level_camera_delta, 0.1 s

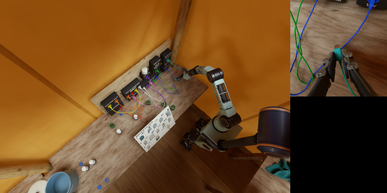R 332 1367 820, -53 84 13, 25 0 97, 16. Base. Camera 1453, -3 91 40, 100 3 0

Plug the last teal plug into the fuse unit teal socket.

R448501522501537500484 B500500500
